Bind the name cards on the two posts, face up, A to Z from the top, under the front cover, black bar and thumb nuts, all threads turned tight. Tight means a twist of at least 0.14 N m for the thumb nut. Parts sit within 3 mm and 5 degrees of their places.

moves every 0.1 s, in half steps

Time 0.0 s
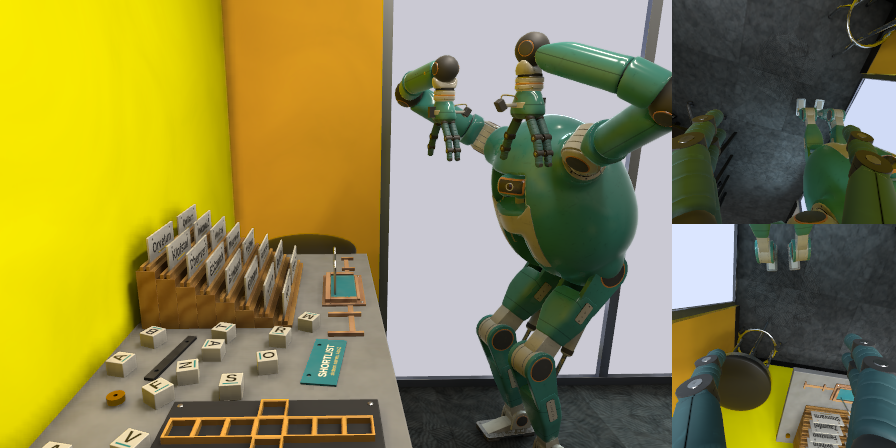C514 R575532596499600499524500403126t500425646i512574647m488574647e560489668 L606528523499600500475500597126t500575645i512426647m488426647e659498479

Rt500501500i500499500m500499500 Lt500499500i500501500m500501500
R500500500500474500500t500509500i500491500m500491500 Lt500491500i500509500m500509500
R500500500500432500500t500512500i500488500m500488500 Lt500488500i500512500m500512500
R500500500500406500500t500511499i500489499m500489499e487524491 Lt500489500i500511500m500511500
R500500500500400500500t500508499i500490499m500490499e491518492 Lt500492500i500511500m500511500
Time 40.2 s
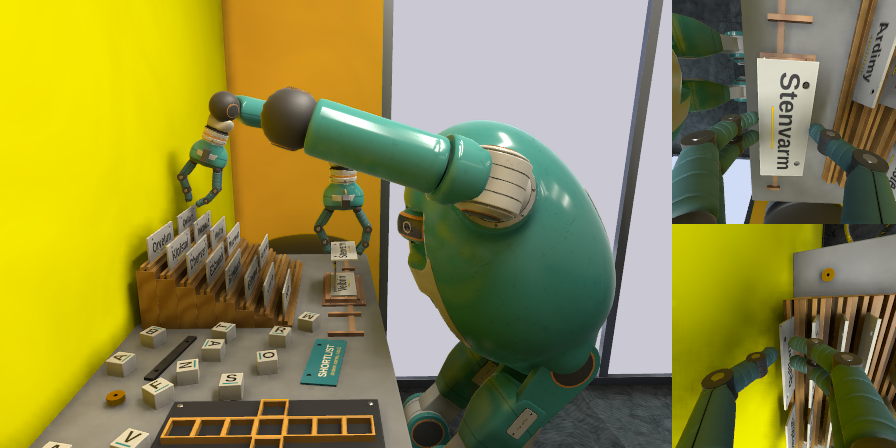C514 R411553536463593499593537502012t500485645i512514647m488514646e483512589 L502575504500600500400500499054t500536646i512465647m488465647e482504434

R495514503 L496506501
R493522503 L498510500
R489524502 L500512500
R492520500 L500512500
R494516501 L500510500
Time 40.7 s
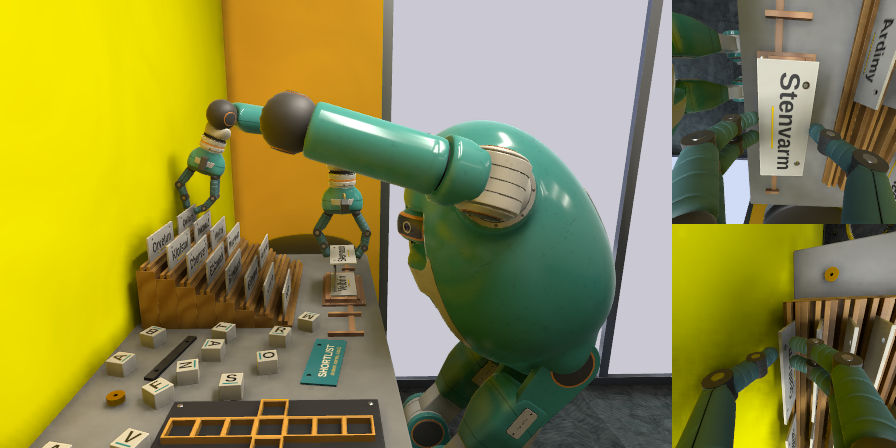C514 R409558537463593499593537501012t500485645i512514647m488514646e483515589 L501578504500600500400500498054t500536646i512465647m488465647e481505434

hold
hold
hold
R500502500500500502500t500504500i500495500m500496500 L500518500
L500536500500500502500
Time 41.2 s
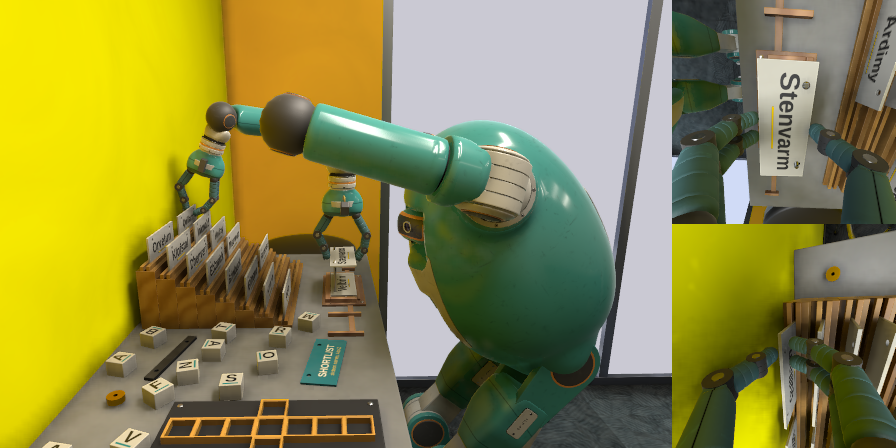C514 R409559537463593499593537501010t500485645i512513647m488513646e483515589 L501580504500600500400500499054t500536646i512465647m488465647e481507435

Rt500504500i500495500m500496500 L502550498e496518511
Rt500504500i500495500m500496500 L500556498500498502500
Rt500499500i500499500m500496500 L500548500
Rt500502499i500498499m500499500 L500534500500500502500
Rt500507497i500494497m500496498 L500520500
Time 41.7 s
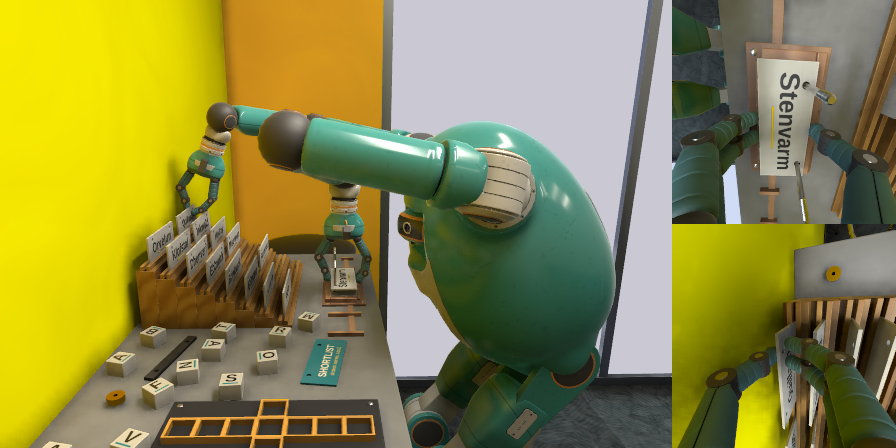C514 R409559537462593499593538501004t500487646i512508647m488508647e483516589 L501593504498600499400498498054t500536646i512465647m488465647e480512438

Rt500513494i500491496m500493496 L500506500
Rt500513494i500490496m500492496
Rm500492496
R500496500
R502478500i500490496 Lt500499500i500501500m500501500
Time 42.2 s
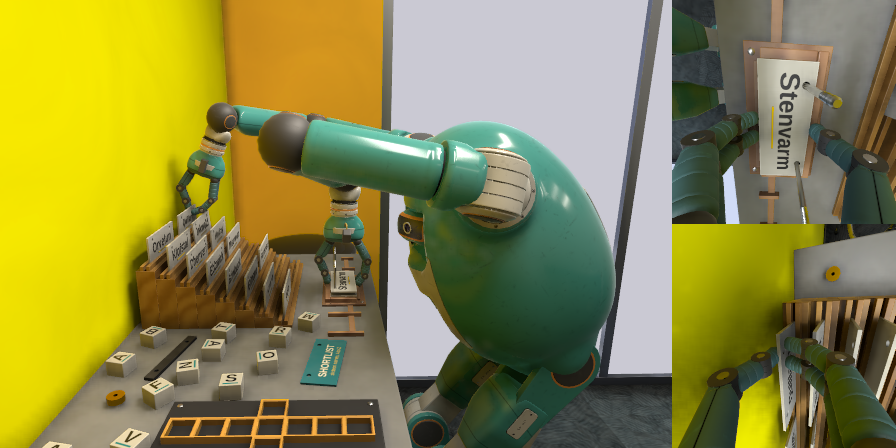C514 R409559537463593499593537501001t500490645i512508647m488508646e483516589 L501594504498600499400498498054t500536646i512465647m488465647e480513438

R506458499500500498500 Lt500501500i500499500m500499500
R519438496499502494500e504466491 Lt500502500i500497500m500497500
R535432489497500485500 L500498500t500504500i500496500m500496500
R548458485495500476500 L500488500t500506500i500494500m500494500
R557490481494502468500 L500476500t500509500i500491500m500491500
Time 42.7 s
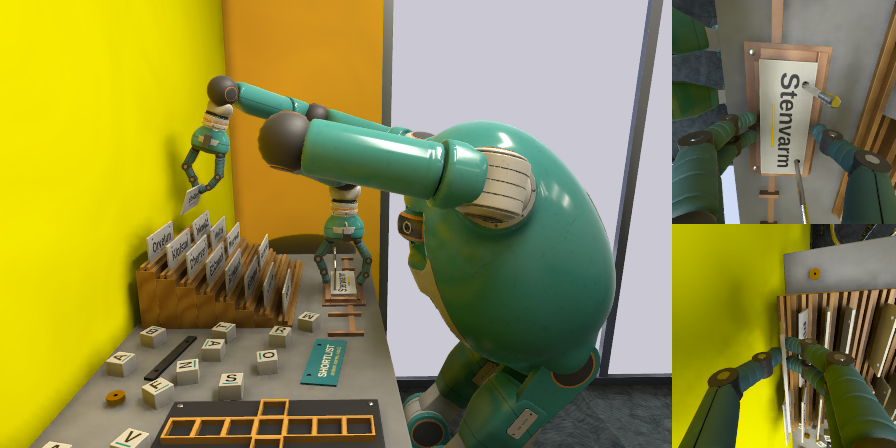C514 R417545535473596497596527500000t500492644i512507647m488508646e483509587 L501593504498600499400498498062t500540646i512461647m488461647e480512438

R558508477493502464500 L494456501499502506500
R558512477491502463500 L486442499499506514500
R559514480492502462500 L482440500498508520500
R557514479494500462500 L480440500497508524500
R555512481493500464500t500509496i500490495m500491496e491508492 L476442499497508524500
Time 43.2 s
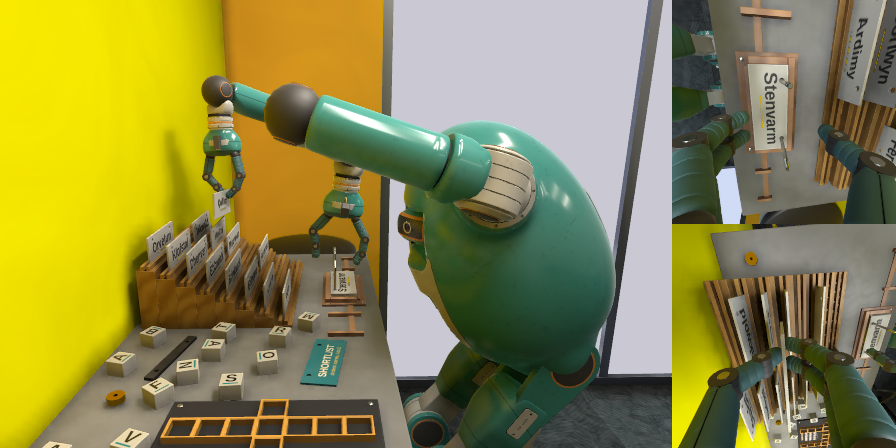C514 R434548529507599491600493498000t500492644i512507647m488508646e481511584 L497578504484599498401484503076t500547646i512454647m488454647e483501438

R555512481493502464500e495508495 L476444499497508524500
R555514479491502463500 L476444499497508526500
R555516479491502463500 L476446499497510526500
R555512479493502464500 L475442501497510526500
R557514481493502464500 L476444499497508526500
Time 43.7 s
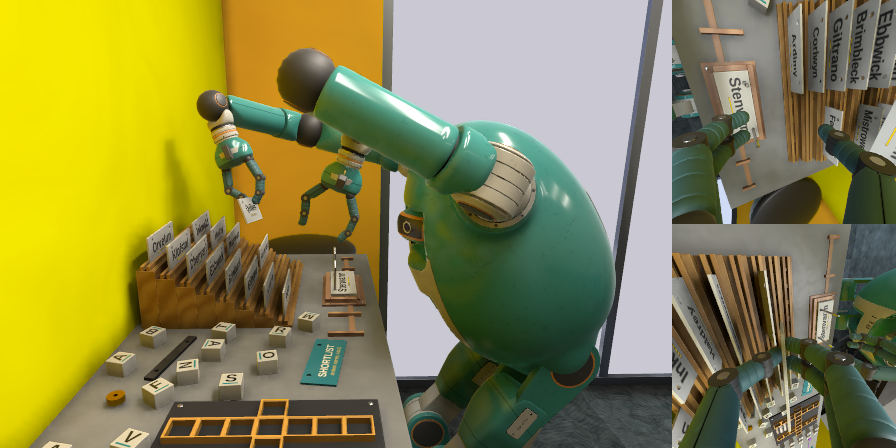C514 R450552523540590483591459498000t500491644i512507646m488508646e479516583 L490562504461592498409461512076t500547646i512454647m488454647e489488438

R559516480491502463500 L476446499497508526500
R557516479491500463500e499524504 L474456499497508524500e523466499
R557514479493500466500 L469474500497508524500
R557514479493502466500 L467492499497510526500
R544512485493502472500 L467514499497510524500
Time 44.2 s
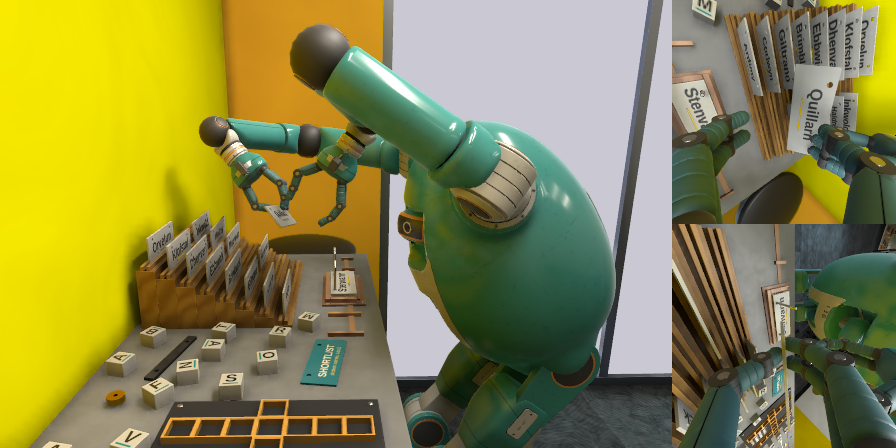C514 R467555517567571477573431501000t500491644i512507646m488508646e479524584 L481552504439580500422441521076t500547646i512454647m488454647e493481438

R531510490496500481500 L467528499498508520500
R518504493498500489500 L474528499499506516500
L482518498498502510500
R500500500 L492510500499502506500
hold
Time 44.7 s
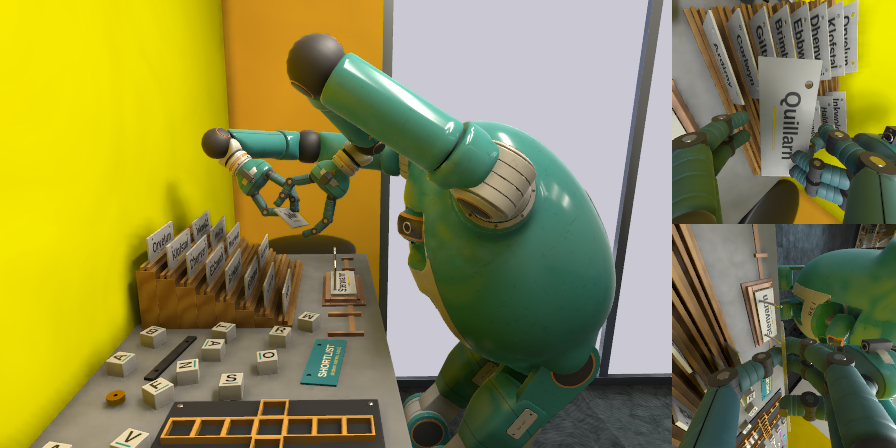C514 R471556515573564475566425502000t500491644i512507646m488508646e479527585 L475557504430571501431432525076t500547646i512454647m488454647e492484440

Rt500508497i500489495m500490496
hold
hold
L498496498498498498500t500492500i500508500m500508500
L498494498499496496500t500499500i500501500m500501500
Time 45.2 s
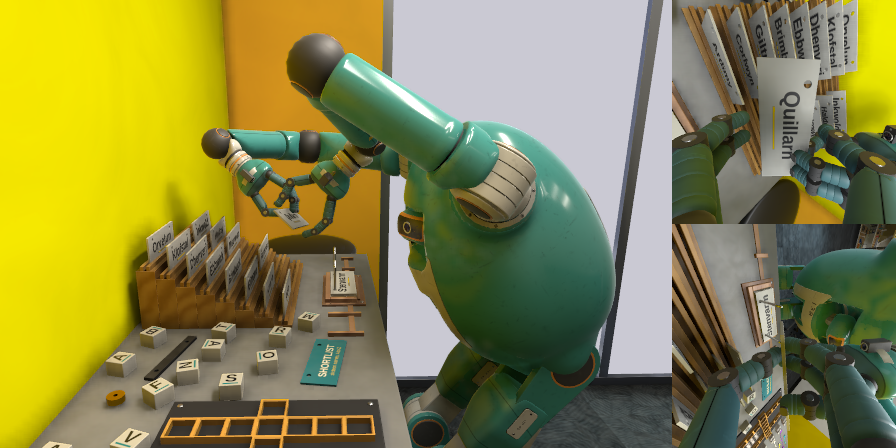C514 R471556515573564475566425502000t500491644i512507646m488507646e479527584 L475557503430571501431432525073t500545646i512456647m488456647e492484440

Lt500494500i500504500m500504500
L500498498500500498500i500505500m500505500
Li500505500m500505500
L500500500t500495500i500505500m500505500
Lt500497499i500502499m500502499
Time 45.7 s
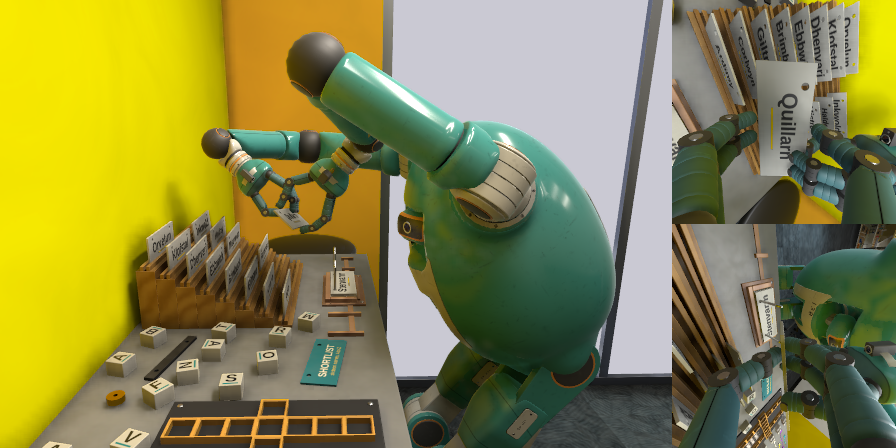C514 R471556515573564475566425502000t500491644i512507646m488507646e479527584 L475556503431573500430433524060t500539646i512462647m488462647e492484439

Lt500491498i500506499m500506499
Lt500497500i500502500m500502500
Lt500500501
hold
Lt500501500
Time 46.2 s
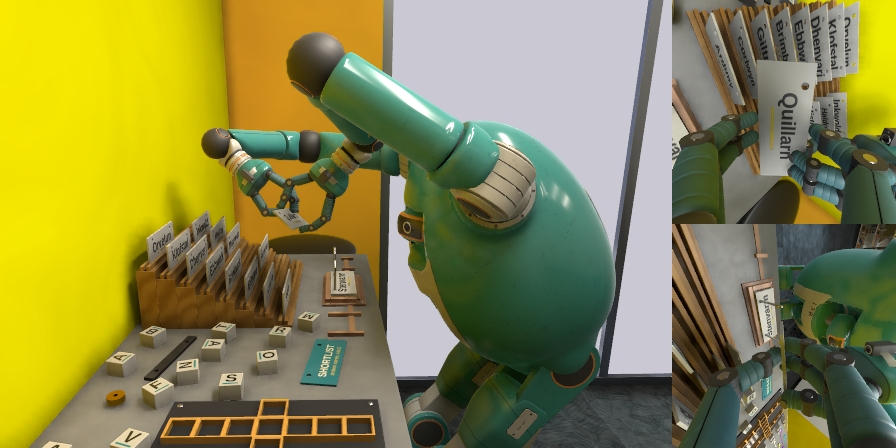C514 R471556515573564475566425502000t500491644i512507646m488507646e479527584 L475556503431573500430433524055t500536646i512464647m488464647e492484439

Rt500507498i500492497m500493497
Rt500502499i500497499m500498499
Rt500499500i500501500m500501500
Rt500498500i500502500m500502500 Lt500499500
Rt500497500i500503500m500503500
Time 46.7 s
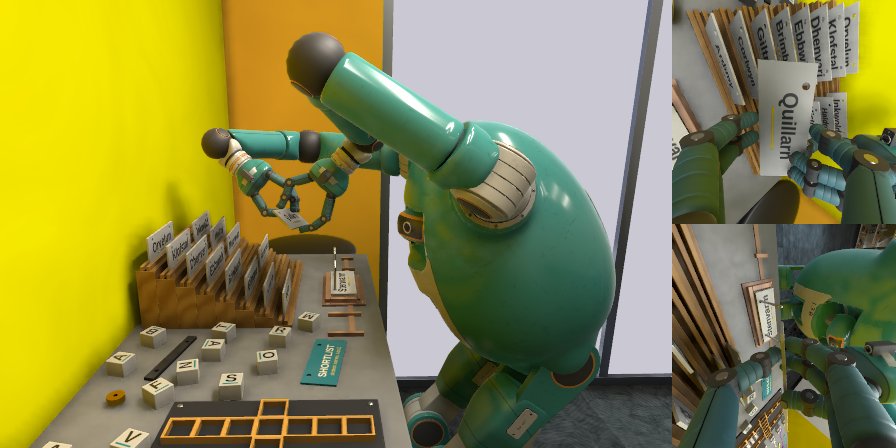C514 R471556515573564475566425502003t500489645i512509647m488509646e479527584 L475556503431573500430433525055t500537646i512465647m488465647e492484440

Rt500497500m500503500
Ri500503500m500503500
Ri500504499m500503500
R498498502t500499500 L500502500
R485490503500500502500i500502500 L507506497
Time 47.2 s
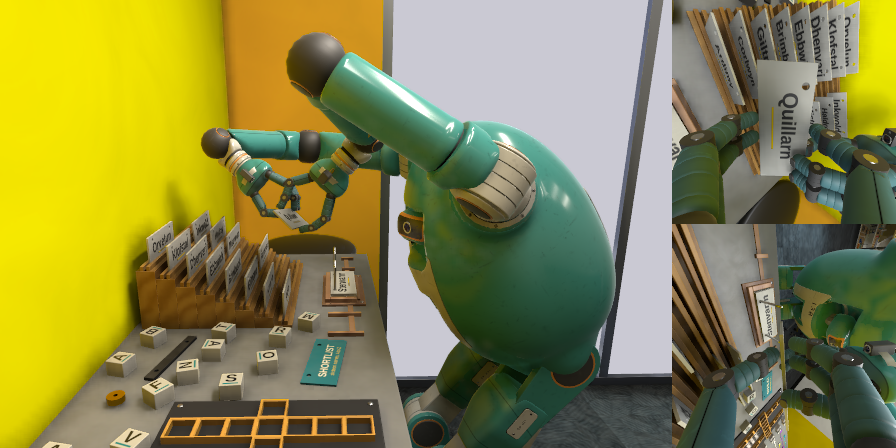C514 R471556516573564475566425502010t500486645i512513646m488513646e479527584 L475557503431573500430433524055t500537646i512465647m488465647e492484440

R471480502501500506500t500499501 L515512495
R457478491503500517500 L524518495500498492500
R447482481507498528500m500501500e487466463 L529520496501494484500
R444488474508498532500e486462458 L529516498502492480500t500499499e496504497
R444490472507500534500 L524510501502492478500
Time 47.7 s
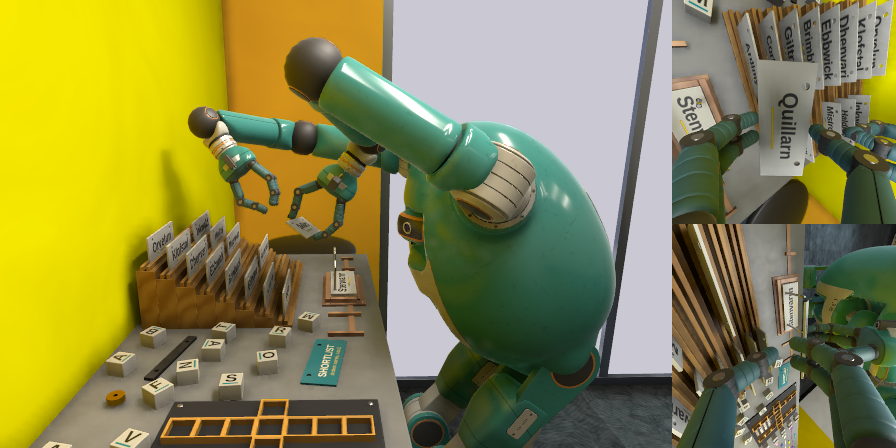C514 R459552512560577478579438500012t500485646i512514647m488514646e476520576 L482561502439579499423441521055t500536646i512465647m488465647e491485440

R446492473507500534500 L522508502502492478500
R446492473507498534500 L522510502503492476500t500499500
R446492473507498534500 L522510502505492476500
R448492473507500534500 L522510502505494476500
R448492473507498534500 L522508502503494476500
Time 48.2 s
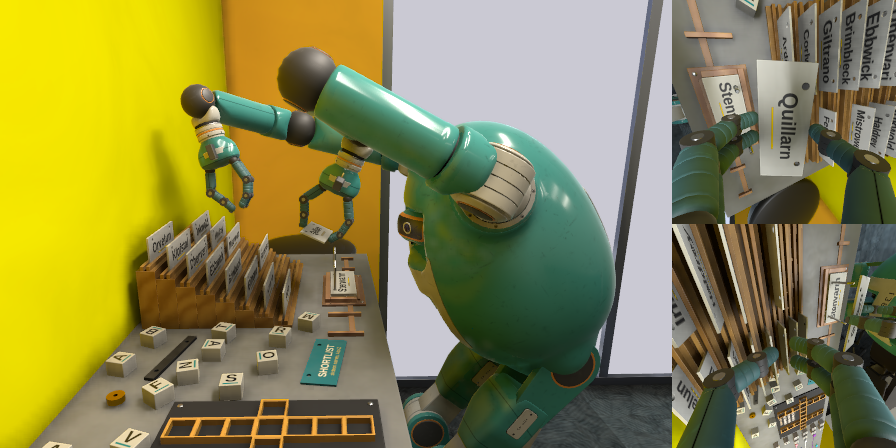C514 R443550505533593485594467498012t500485646i512514647m488514646e474513566 L488564503458591498410459514055t500536645i512465647m488465647e488489438

R448492475507498534500e500472471 L520508502502492478500
R448492473507500534500e502472472 L520510502503492476500i500501499
R448494473507500534500 L522510502503492476500
R446494473507498534500 L522510502503492476500
R446494473507498534500 L520510502502492478500
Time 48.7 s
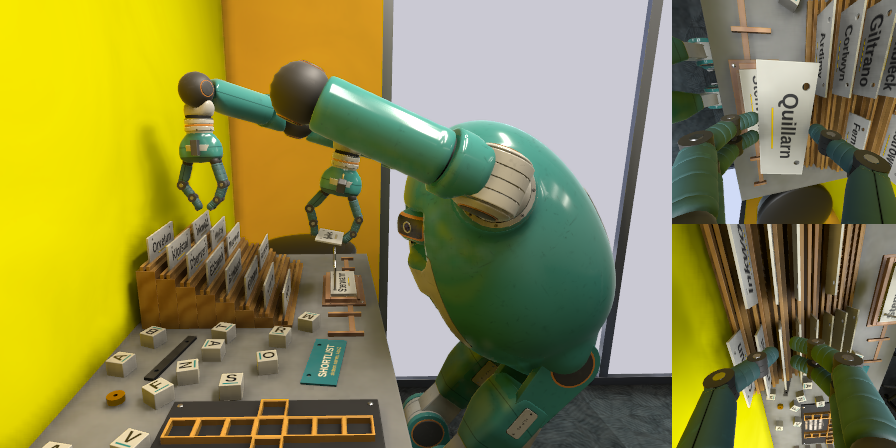C514 R428548498502600492600498498012t500485646i512514647m488514646e474508557 L495567503479598498402480506055t500536645i512465646m488465647e486494435

R448496473507498536500 L522512502502492478500t500499501i500501500
R450500475507498536500 L522516502502492478500
R455512481505500534500 L520522502502494480500
R462522486506500532500 L516528501503496484500
R475526493505498524500e501502506 L510526500502498492500
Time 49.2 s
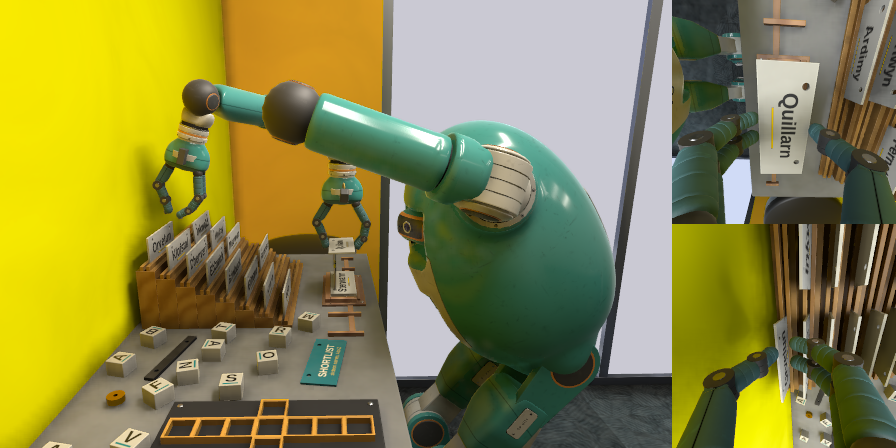C514 R414550492470595498595530500012t500485646i512514647m488514646e474507553 L500572504498600500400498500055t500536646i512465646m488465647e483501434

R484522497503498517500 L506522499501498496500t500499499
R494512501 Li500501501
R500506502502500502500 L500504500
R500500500
hold
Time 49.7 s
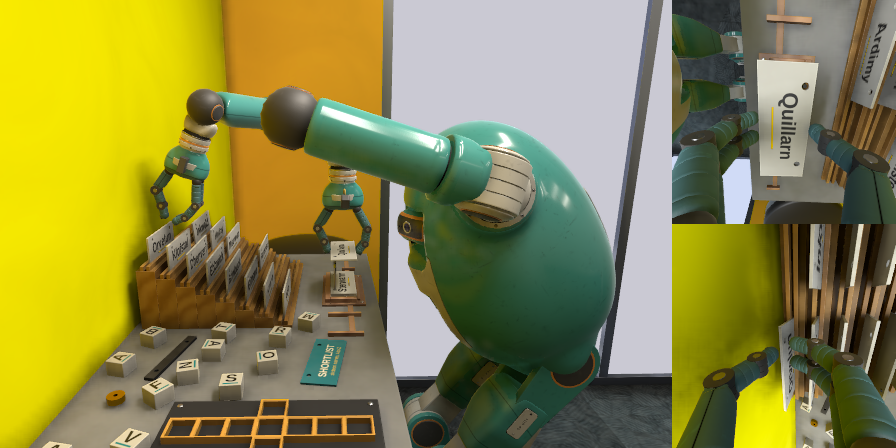C514 R412553492463593500593537501012t500485646i512514647m488514646e474507554 L501575504500600500400500499055t500536645i512465647m488465647e482503434

hold
hold
R498506500 L500502502
R496514499 L500506502
R492522500 L498510500i500502499
R490524500 L500512500
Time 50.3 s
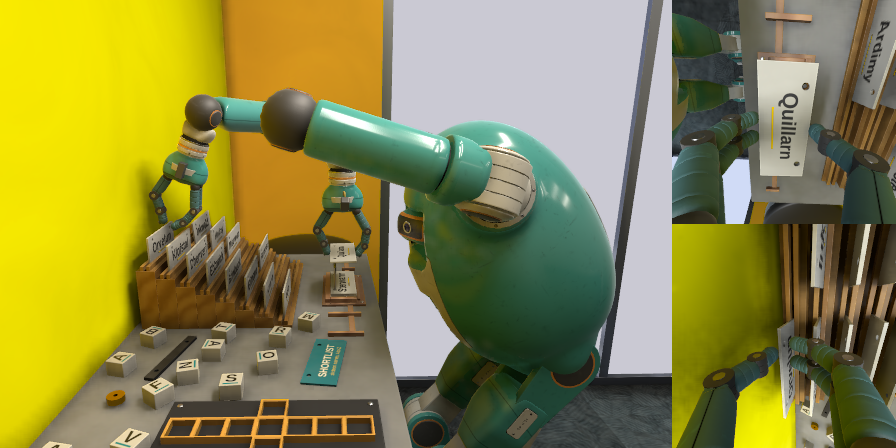C514 R411555492463593500593537501012t500485646i512514647m488514646e473509554 L501576504500600500400500499055t500536645i512465647m488465647e482504434

R492520500 L500512500
R494514501 L500510500
R498508500 Li500501500
L500502500
hold
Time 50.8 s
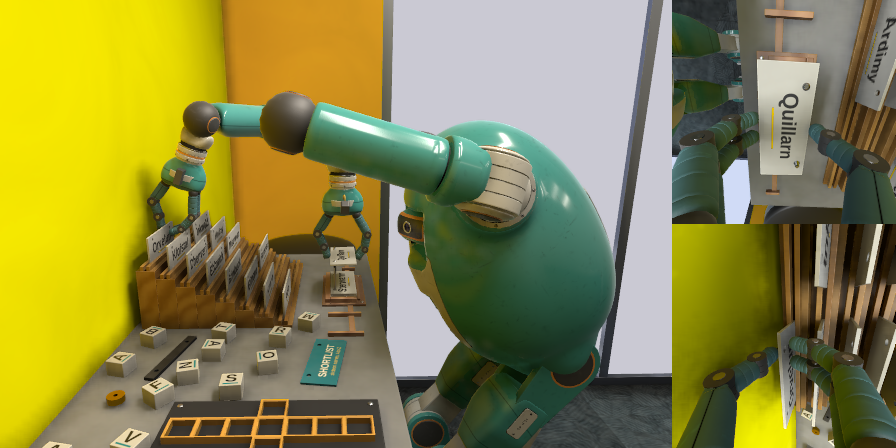C514 R410559492463593500593537501012t500485646i512514646m488514646e473511553 L501578504500600500400500499055t500536645i512465646m488465647e481505434

hold
Rt500505500i500496500m500497501 L500516498i500501500
Ri500495500m500496501 L500532498502498502500
Rt500506500i500495500m500496500 L500546498504498503500
Rt500506500i500495500m500494500 L502554500504500503500e495520505
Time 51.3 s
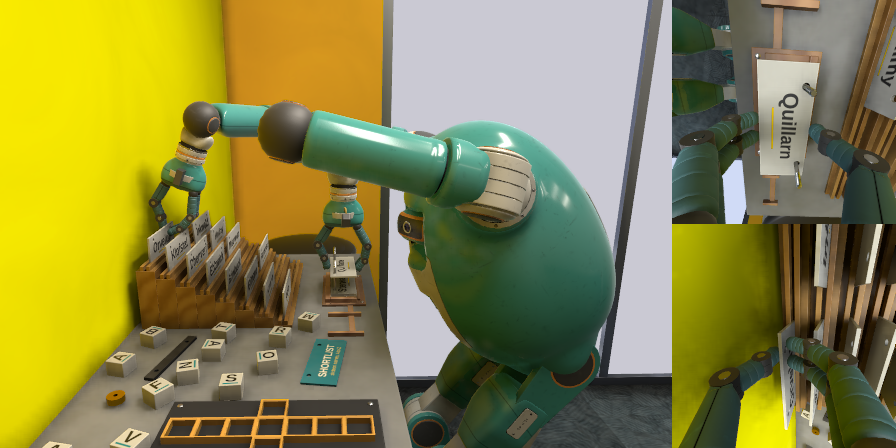C514 R410559492463593500593537501003t500490646i512510647m488510647e473511553 L501586504499600502400499498055t500536645i512465647m488465647e480509434

Rt500501500i500499500m500494500 L502548500502500502500t500498500e496518509
Rt500504498i500497499m500497499 L500534498502500502500
Rt500509495i500493496m500494496 L500518498
Rt500514493i500490496m500492495 Li500501500
Rm500491495 Lt500499500
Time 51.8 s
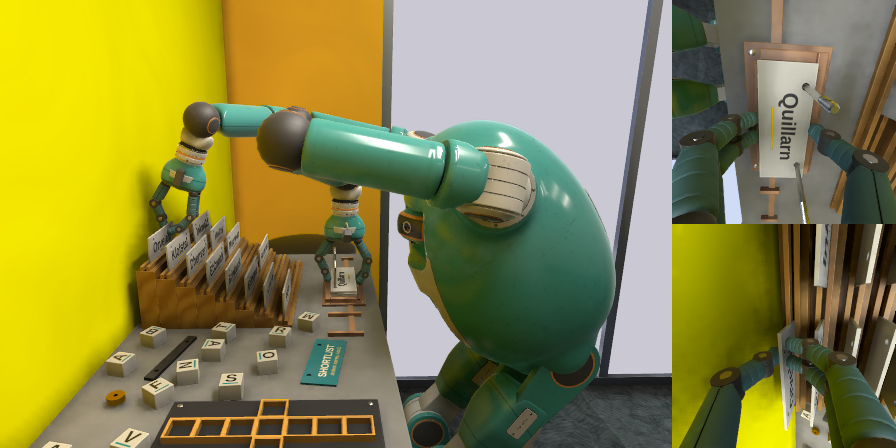C514 R410559492463593500593537501000t500492645i512509646m488509646e473511553 L501593504497600503400497498054t500536645i512465647m488465647e480512435

Rt500513494i500490496
Rm500491496
hold
R500492500 Lt500506500i500493500m500494500
R502474500 Lt500512500i500487500m500489500
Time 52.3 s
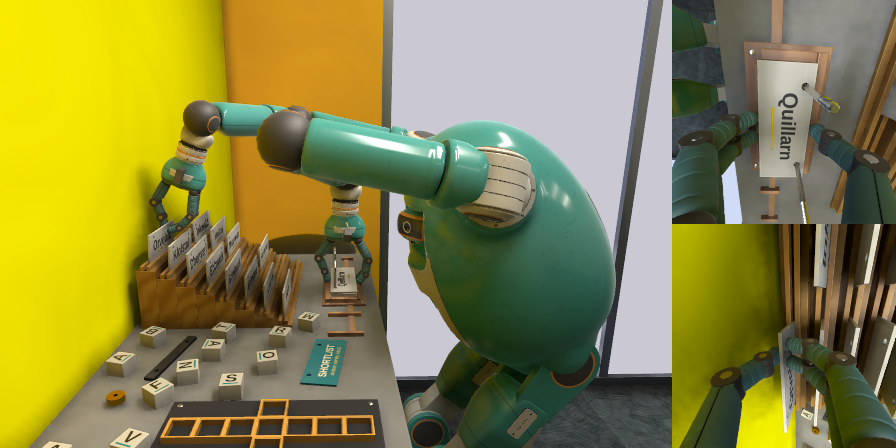C514 R410557492463593500593537501000t500492645i512509647m488509646e473510553 L501593504497600503400497498060t500539646i512462647m488462647e480512435

R508452502498500498500 Lt500512500
R523434507498502491500 Lt500506500i500494500m500494500
R538436514497502483500 L500496500i500499500
R551468521495500474500 L500484500
R558498524493500466500e503496525 L496470501500500502500
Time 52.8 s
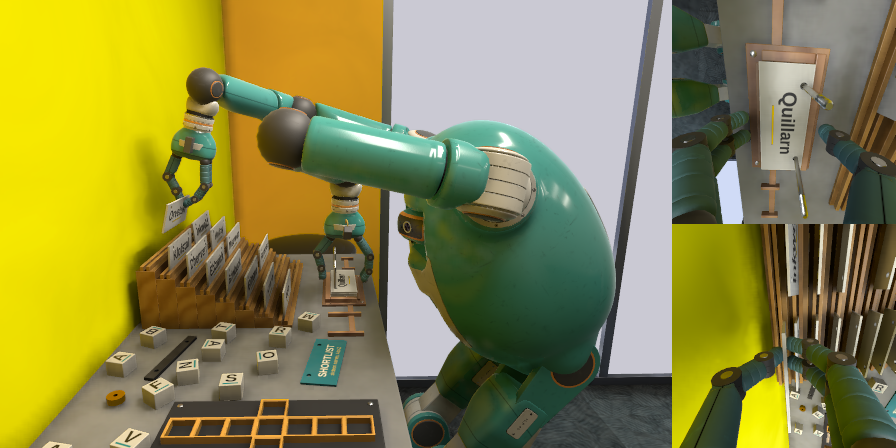C514 R420545495478597496597522500000t500493645i512509647m488509646e475505556 L501590504497600503400497498077t500547646i512453647m488454647e480511435

R558512526491502463500 L489452502498502508500
R556512524491502463500 L485442501497504516500
R556512524494502462500 L482440500496508522500
R556514526494502462500 L478442499495508524500
R556514526493502464500 L476442499497508526500
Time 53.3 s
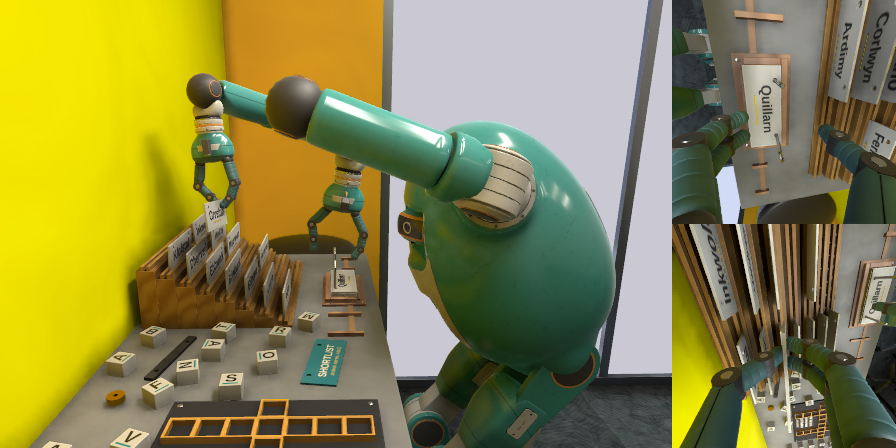C514 R436549502512599489599487498000t500493645i512509647m488509646e475508563 L496574504480598500402480504077t500547646i512454647m488454647e483499436

R554514523493502464500 L475444501497508526500
R556514524491500463500e500522529 L473444501495510525500
R554514523491500463500t500510495i500489495m500490496e504522531 L476446499495508524500e524452503
R556514526494502462500e504528531 L476444499497508526500
R556514524494502462500e507528534 L473446501497508526500
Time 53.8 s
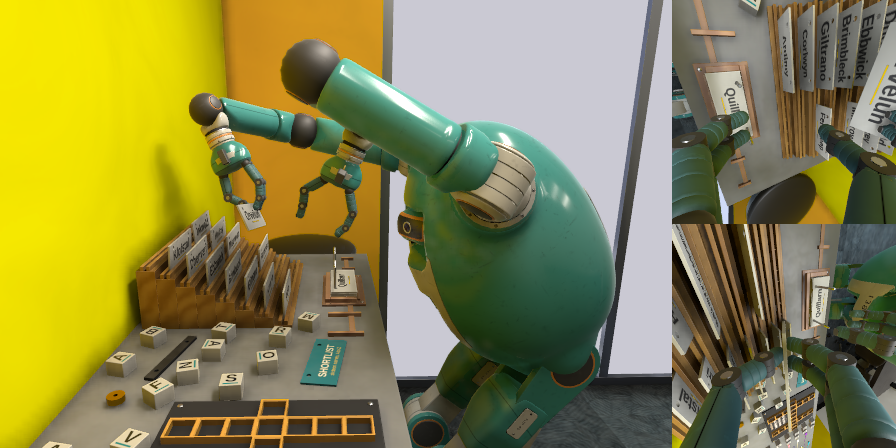C514 R451552508542589483590457498000t500493645i512509647m488509646e475515572 L489560504459591499410459512077t500547646i512454647m488454647e490486437

R556516524493502464500 L475452501495508524500
R556514524493502464500 L473458501495508525500
R558516524491500463500 L469480500495510525500
R552514523492500468500 L465502499497510524500
R541512519495502474500 L465520499497508524500
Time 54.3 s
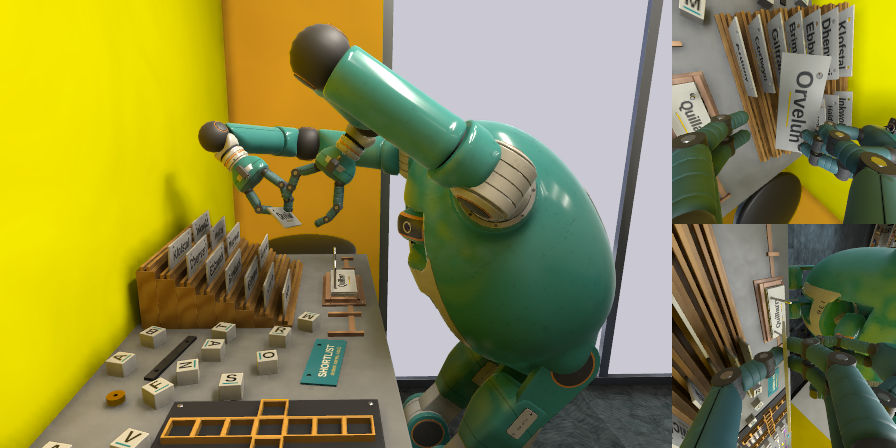C514 R469556515570568476570429502000t500493645i512509647m488509646e478525582 L480552504437578501424438521077t500547646i512454647m488454647e493481438

R526506512497500483500 L470528498496506520500
R513504505 L476526499497504514500
L484516499500502508500
R500500500 L494508499499502504500
hold
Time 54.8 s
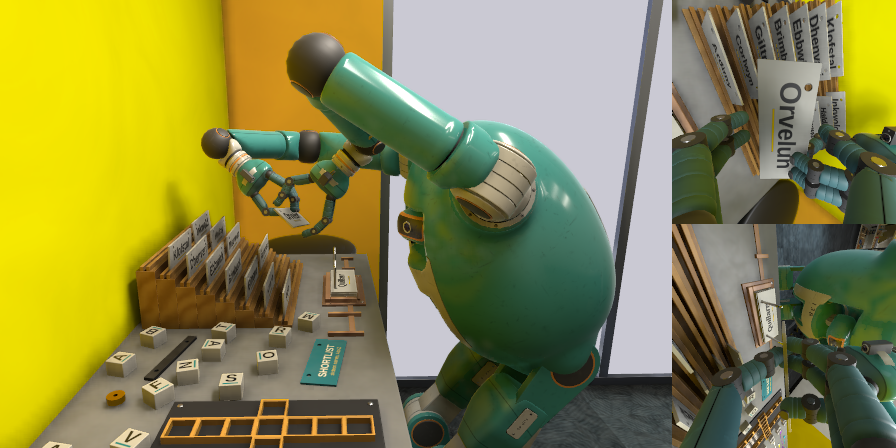C514 R471556516573564475566425503000t500493645i512509647m488509646e479527584 L475557503430571501431432525077t500547646i512454647m488454647e492484440

hold
hold
hold
L500498502500500498500
L500496502499498496500
L500496500497498495500
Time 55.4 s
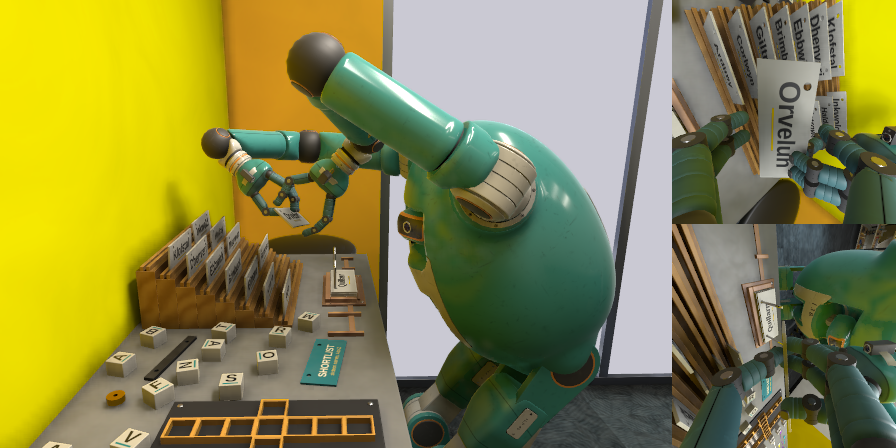C514 R471556516573564476566425503000t500493645i512509647m488509646e479527584 L475557504431572500430433525077t500547646i512454647m488454647e492484440

L502496500497500495500
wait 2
L500500500
hold
Lt500496500i500504500m500504500
Lt500489500i500511500m500511500
Lt500496500i500502500m500503500
